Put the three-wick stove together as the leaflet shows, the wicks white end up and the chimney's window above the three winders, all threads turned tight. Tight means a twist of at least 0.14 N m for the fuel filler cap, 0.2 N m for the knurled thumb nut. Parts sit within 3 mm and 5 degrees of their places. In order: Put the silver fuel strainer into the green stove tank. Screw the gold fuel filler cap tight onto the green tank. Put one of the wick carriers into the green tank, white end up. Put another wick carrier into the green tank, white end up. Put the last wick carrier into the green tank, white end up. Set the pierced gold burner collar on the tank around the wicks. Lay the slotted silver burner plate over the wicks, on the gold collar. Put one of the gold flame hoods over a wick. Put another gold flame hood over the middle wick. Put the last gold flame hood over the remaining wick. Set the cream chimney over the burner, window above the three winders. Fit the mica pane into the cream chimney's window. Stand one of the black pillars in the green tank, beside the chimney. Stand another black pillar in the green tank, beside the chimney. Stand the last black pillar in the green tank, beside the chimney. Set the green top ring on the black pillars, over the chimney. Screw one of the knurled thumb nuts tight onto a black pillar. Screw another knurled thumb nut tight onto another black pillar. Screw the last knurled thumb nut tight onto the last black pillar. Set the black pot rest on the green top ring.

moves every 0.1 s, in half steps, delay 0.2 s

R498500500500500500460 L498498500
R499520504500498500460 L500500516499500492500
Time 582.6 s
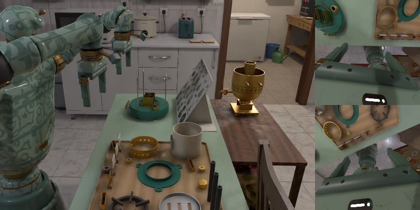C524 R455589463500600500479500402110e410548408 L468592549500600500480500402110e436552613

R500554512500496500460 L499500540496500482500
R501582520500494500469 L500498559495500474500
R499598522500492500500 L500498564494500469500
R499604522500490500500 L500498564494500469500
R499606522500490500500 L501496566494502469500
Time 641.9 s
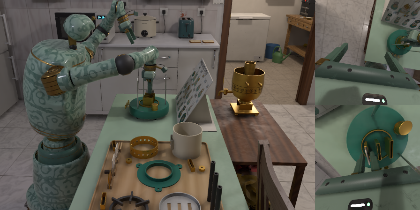C524 R492648628499600501487500401017e466589560 L466591696543590499499500400110e408583744

R498486498500500500504
R498472498
R499460496500506500500
R498452488500512500500
R491448461500520500500
R483450432500526500500e497476428
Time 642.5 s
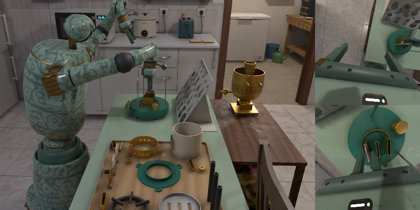C524 R492643627499600501485500401021e465586560 L466591696543590499499500400110e408583744

R478468408500530500500
R477488398500532500500
R476502394500534502500
R476508392498532502500
R476510392498532500500
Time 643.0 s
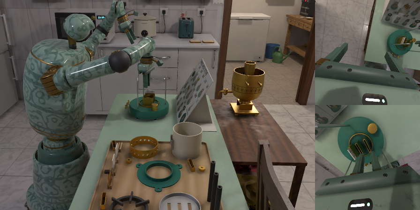C524 R489633611500600501465501407021e464580540 L466591696543590499499500400110e408583744

R476510392498532500500
R476510392498532502500
R476512394498532502500
R474512394500534500500
R474510392500534500500
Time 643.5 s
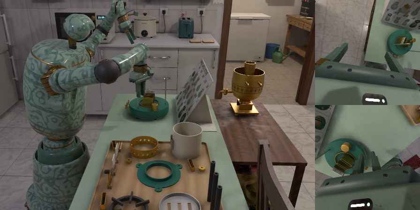C524 R482635580500600501436501423021e455583512 L466591696543590499499500400110e408583744

R476510394498532502500
R476510394498532502500
R476510394498532500500
R474512392498532500500
R476512394498532500500
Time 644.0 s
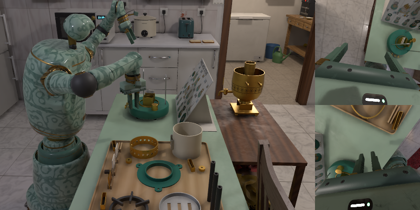C524 R476638551500600502415501447021e436588489 L466591696543591499499500400110e408583744

R476510394498532502500
R476510394498532502500
R476514392498534500500
R476522396498532500500
R477530402498530500500
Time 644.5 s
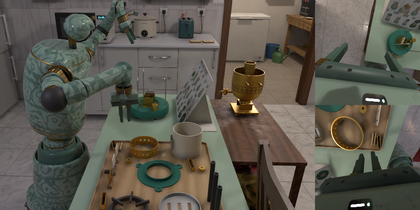C524 R469641523500600502403501474021e414597476 L466591696543591499499500400110e408583744

R485538427496526501500
R490542455496520502500
R495528478498512500500
hold
hold
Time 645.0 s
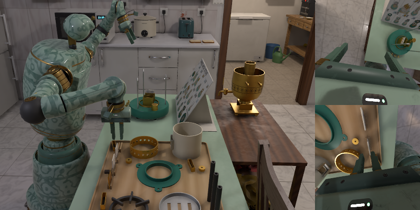C524 R465650501500600501400500500021e399605472 L466591696543590499499500400110e408583744

hold
hold
hold
R494508501
R492518501
R492524501
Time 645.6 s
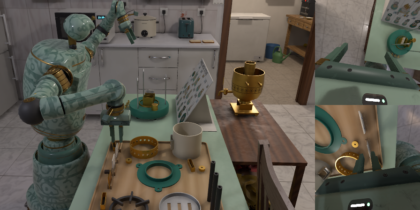C524 R464651500501600500400501502021e398605472 L466591696543590499499500400110e408583744

R496528501
R498528500
R500524500
R498514500
hold
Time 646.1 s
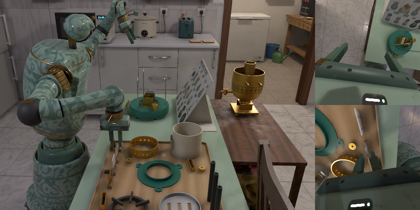C524 R463658500501600500400501502021e396607472 L466591696543590499499500400110e408583744

hold
R500500500
hold
R500500500500500500480
hold
hold
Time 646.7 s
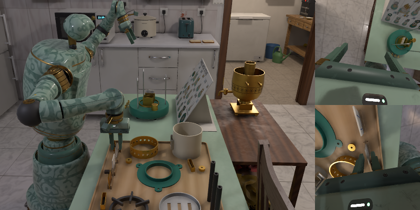C524 R463660500501600500400501502021e396607472 L466591696543590499499500400110e408583744

R498498500
hold
hold
R500486500
R500472500
R502466502500498500500
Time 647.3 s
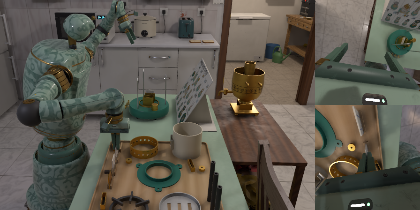C524 R463659500501600500400501502003e396607472 L466591696543590499499500400110e408583744

R507462509500494500500
R524460531500484500500
R545458553500474500500
R559464569500470500500e587454519
R564470576500468500500
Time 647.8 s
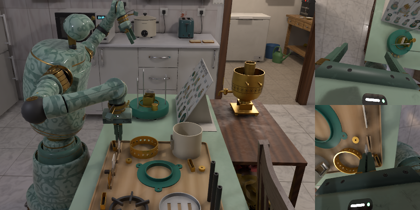C524 R467649505501600500400501493003e400604472 L466591696543590500499500400110e408583744

R561476581500468500500
R559478585502466500500
R554478590502466498500
R546478593502468498500
R539476596502468498500
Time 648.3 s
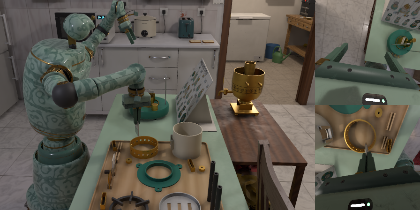C524 R484642526500600500407500463003e425593481 L466591696542591500499500400110e408583744

R529478599500466500500
R521478602500466500500
R515478603502468500500
R509480602502468500500
R505480604502468498500
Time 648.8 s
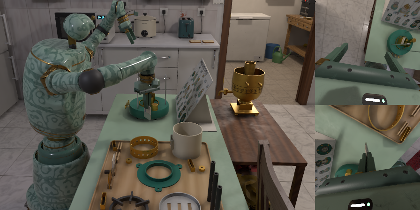C524 R492636551500600500421500439003e444586497 L466591696543591500499500400110e407583744

R503478604502468498500
R502478605500466500500
R498478605500466500500
R493480604502468500500
R491480604502468498500
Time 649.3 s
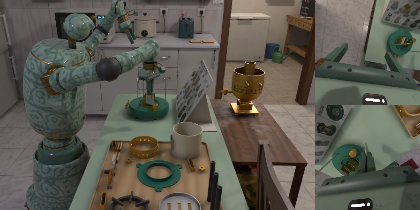C524 R494630582499600500447499416003e457581517 L466591696543591500499500400110e407583744

R491480604502468498500
R489488602502468500500
R491498598502468500500
R493516573502474500500
R496530545500482498500
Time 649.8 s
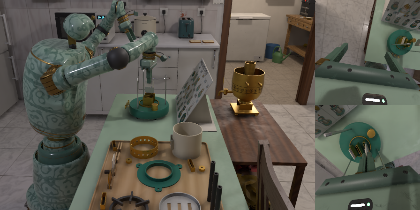C524 R492626611499600500475500403003e462577542 L466591696543590500499500400110e407583744

R498524518500490498500
R499508504
hold
hold
R500502498
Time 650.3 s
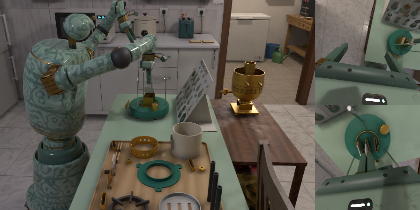C524 R491631619500600500486500401003e464579552 L466591696543591500499500400110e408583744

R500506498502500502500
R498512500
R498516500500500500500
R500516500
R500514500
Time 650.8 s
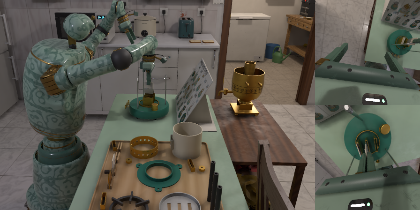C524 R491632619499600501486501401003e464580552 L466591696543591499499500400110e407583744

R498510498
R498504498
hold
R500500500
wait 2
R498524500
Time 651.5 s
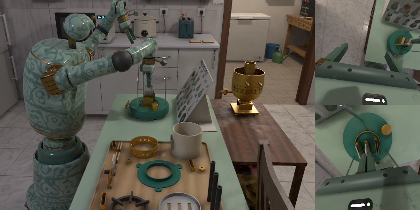C524 R491636619499600501486501401003e465582551 L466591696543590499499500400110e407583744

R498550500
R500554500
R498540500
R498522498
hold
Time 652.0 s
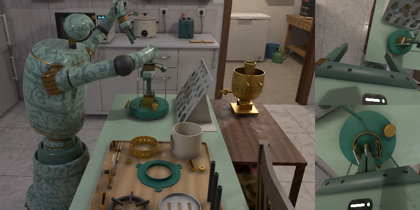C524 R491645619499600500486500401003e466587551 L466591696542591499499500400110e407583744

hold
hold
R500500500500500500514
hold
hold
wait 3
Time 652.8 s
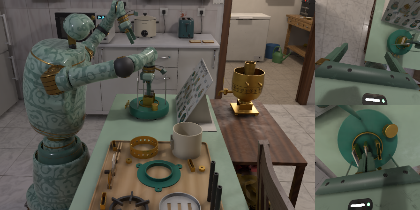C524 R491647619499600501486501401003e467589551 L466591696543590499499500400110e407583744

R498498500
hold
hold
hold
R500486500500500500504
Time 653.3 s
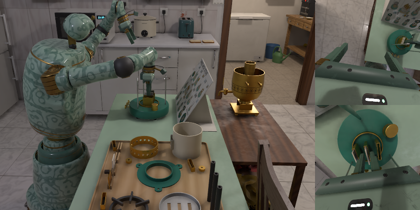C524 R491647619499600501486501401017e467589551 L466591696543590499499500400110e407583744

R500472498
R498462496500504500500
R496456488500510500500
R493450463500518500500
R487452433500524500500
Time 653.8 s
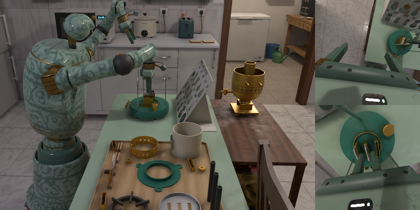C524 R491641619499600501484501401021e466586551 L466591696543590499499500400110e407583744

R482470412500528500500
R479490400500530500500
R478506396498530502500
R478512396498530502500
R478516396498530500500
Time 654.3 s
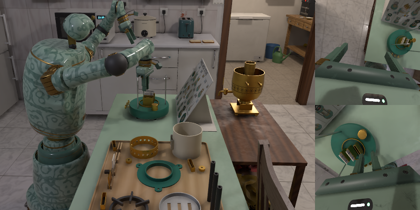C524 R487634598500600501461501408021e462580532 L466591696543590499499500400110e407583744

R478516396500530500500
R478514396500530502500
R480514396498530502500
R480516394498530500500
R478514396498530500500
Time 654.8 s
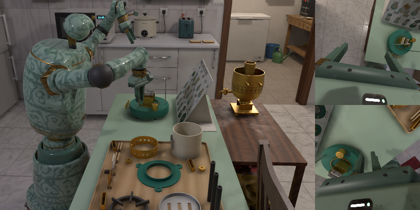C524 R482637573500600502439502421021e451584506 L466591696543590499499500400110e407583744

R478514396498530502500
R479516398498530502500
R478516396498530500500
R478514396498530500500
R478514396498530500500
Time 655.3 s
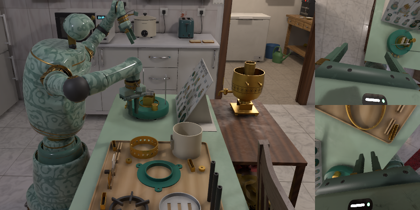C524 R476642542500600501418501443021e433590486 L466591696543591499499500400110e407583744

R480516396498528500500
R480516396498530500500
R480514396498530500500
R480514396498530500500
R480516396498530502500
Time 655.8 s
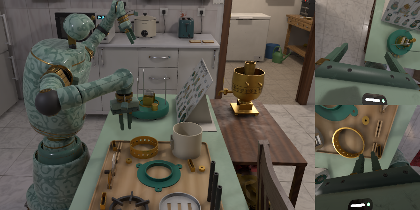C524 R471646514501600501405501468021e412598475 L466591696543590499499500400110e407583744

R478516396498530502500
R481516400498528500500
R483512415498524500500
R488508435498518500500
R493504465498510500500
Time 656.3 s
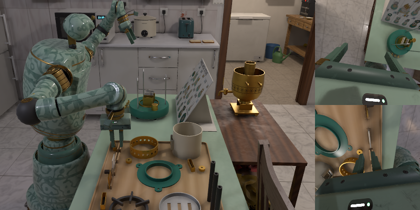C524 R466650487501600501400501495021e396606472 L466591696543590499499500400110e407583744

R496502488
hold
hold
R494510499
R490520499500502498500
R492524501
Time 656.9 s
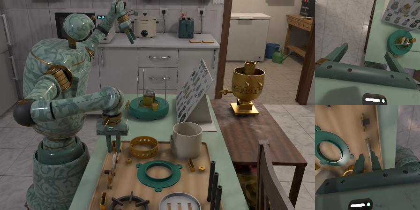C524 R465651480501600501400501501021e393607472 L466591696543590499499500400110e407583744

R498526500
R500528500
R498526500
R498514500
R500504500
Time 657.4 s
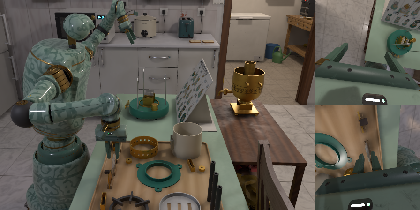C524 R463658480501600501400501502021e391608472 L466591696543590499499500400110e407583744

hold
hold
R498498500500500500480
hold
hold
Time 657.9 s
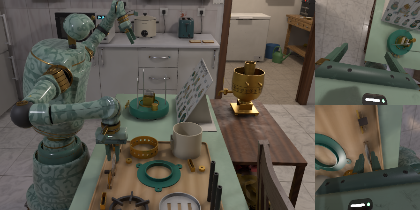C524 R463660480501600501400501502021e391608472 L466591696543590499499500400110e407583744

hold
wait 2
R500486500
R500474500
R500466502500498500500
R505464509500494500500
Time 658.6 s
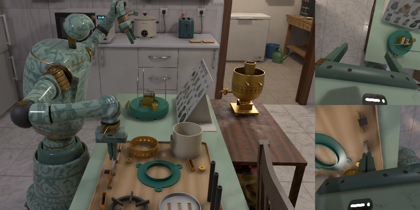C524 R463658480501600501400501502003e391608472 L466591696543590500499500400110e407583744

R521460534500484500500
R538458558500476500500
R548464576500472500500
R553472584500472500500
R554478586500470500500e577462518 Le498500500
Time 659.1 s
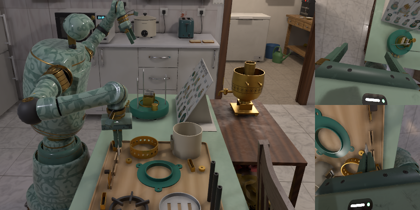C524 R469647489501600501401501488003e397605472 L466591696543590500499500400110e407583744

R554480588500470500500
R550478590500470500500
R544480591502470500500
R538480594502470498500
R535480596502470498500
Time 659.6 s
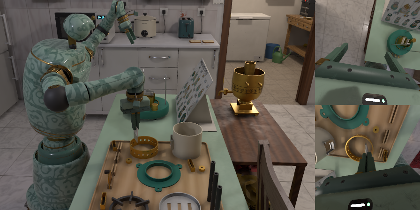C524 R484642513500600500408500461003e418596478 L466591696543590500499500400110e407583744

R529480599502470500500
R525480602502470500500
R521480602500470500500
R517480601500470500500
R513480603502470500500
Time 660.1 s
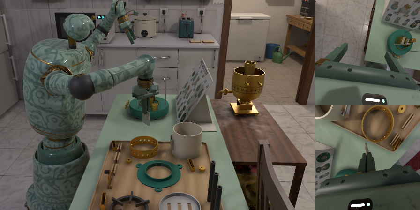C524 R492637538500600500421501439003e437589490 L466591696543590500499500400110e407583744

R509480602502470500500
R505480602502470498500
R499480603502470498500
R495480603500470500500
R491480602500470500500
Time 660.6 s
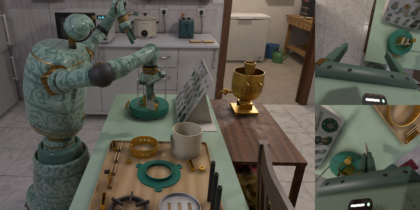C524 R495631569500600500444501417003e452583507 L466591696543591500499500400110e407583744

R487480603502470500500
R485484603502470500500
R483490603502470500500
R484500597500470498500
R489516572500476498500
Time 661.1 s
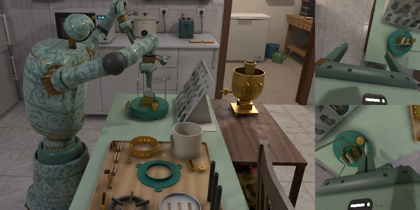C524 R492627597499600500470500405003e461579529 L466591696543590500499500400110e407583744

R492530545502482500500
R496522519
R499506504
R498500500500500500500
hold
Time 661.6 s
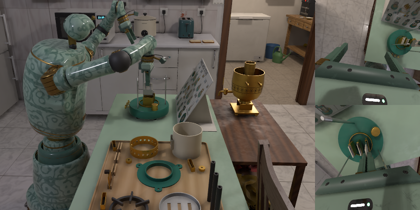C524 R490631611500600501486500401003e464580543 L466591696542591500499500400110e407583744

hold
R500502498
R499506496
R498512498
R498516500
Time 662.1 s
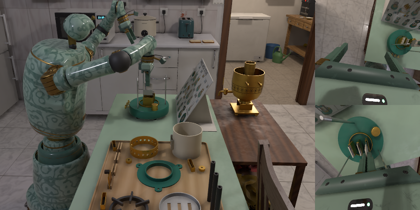C524 R490631611500600501486500401003e464580543 L466591696543590499499500400110e407583744

R500516500
R500516500
R498510498
R498504498
hold
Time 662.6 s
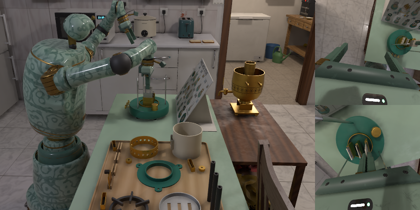C524 R490636611500600500486500401003e465583543 L466591696543590499499500400110e407583744

hold
R500524500
R498550500
R498554500
R500542500
R498522500
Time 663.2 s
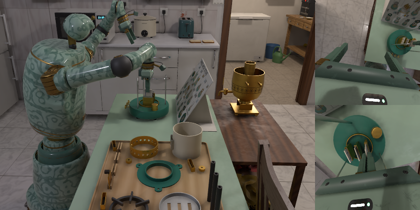C524 R490642611500600500486500401003e466586542 L466591696543590499499500400110e407583744

hold
hold
hold
R500502500500500502514
hold
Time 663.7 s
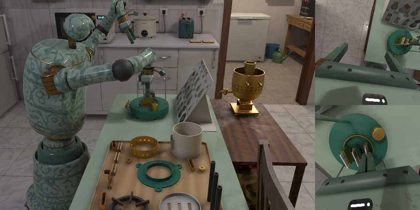C524 R490647611500600500486500401003e466590542 L466591696543590499499500400110e407583744

hold
R498498498
hold
hold
hold
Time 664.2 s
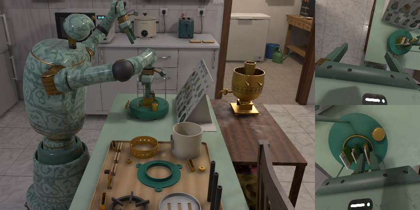C524 R490648611499600501486500401017e467590542 L466591696543590499499500400110e407583744

R500486500
R500470500500502500500
R498460498500510498500
R497456490500518498500
R494456471500528500500
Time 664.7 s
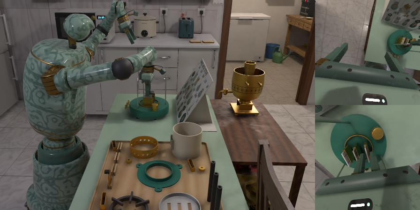C524 R490644611499600501484500401017e466588542 L466591696543590499499500400110e407583744

R491464449500534500500
R490480435500538500500
R489496431500538502500
R489508431500538502500
R487516431498538500500
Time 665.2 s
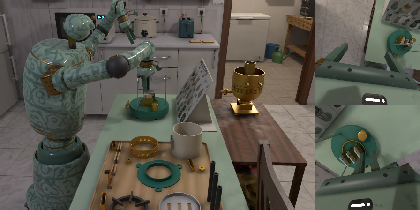C524 R488635599500600501456501410017e463583533 L466591696543590499499500400110e407583744

R487520431498538500500
R489520433500538500500
R489520431500538500500
R487518431498538500500
R487518433498536502500e471524445
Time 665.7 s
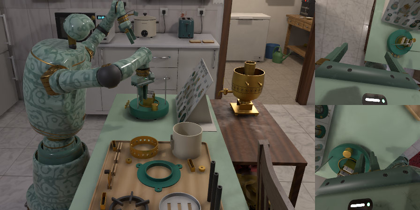C524 R485640580500600501427501432017e458587515 L466591696543590499499500400110e407583744

R489520433500536502500
R489520431500538500500
R487520431498538500500
R487520433498538500500
R489520433500538500500
